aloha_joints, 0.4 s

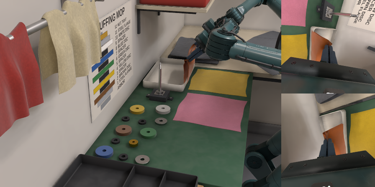R joints 124 56 -118 130 -123 66 -8, 493 -210 153, 73 1 -68, -68 -1 -73, 2. L joints 103 14 -94 110 56 -89 7, 493 -19 151, 72 -1 -69, 69 -1 72, 2. Torso joints 275. Base. Camera 255 1420 700, 27 -85 -44, -95 -30 -1
[1.804, 0.239, -1.648, 1.913, 0.971, -1.558, 0.119, 0.02, 2.156, 0.986, -2.059, 2.267, -2.148, 1.151, -0.141, 0.02, 0.275, 0.000, 0.000, 0.000]

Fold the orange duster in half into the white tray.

[1.799, 0.156, -1.656, 1.840, 0.949, -1.564, 0.134, 0.00, 2.181, 1.071, -2.099, 2.260, -2.170, 1.107, -0.218, 0.00, 0.275, 0.000, 0.000, 0.000]
